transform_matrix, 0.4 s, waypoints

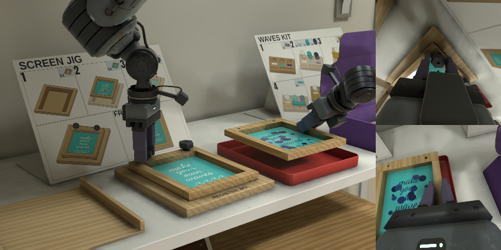R 461 -240 78, 76 8 -64, 11 -99 0, 19. L 517 184 57, -1 1 -100, 72 -69 -1, 40. Base. Camera -548 622 450, 85 -44 -27, -46 -89 -1
right matrix: 0.638 0.107 0.763 0.461 0.072 -0.994 0.079 -0.240 0.767 0.004 -0.642 0.078; gripper: 0.019
left matrix: 0.693 0.721 -0.005 0.517 0.721 -0.693 0.006 0.184 0.001 -0.008 -1.000 0.057; gripper: 0.040
base: 0.000 0.000 0.000

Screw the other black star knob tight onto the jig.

right matrix: 0.639 0.106 0.762 0.461 0.072 -0.994 0.078 -0.241 0.766 0.005 -0.643 0.079; gripper: 0.000
left matrix: 0.655 0.756 -0.006 0.518 0.756 -0.655 0.006 0.184 0.001 -0.008 -1.000 0.058; gripper: 0.001
base: 0.001 0.000 -0.001
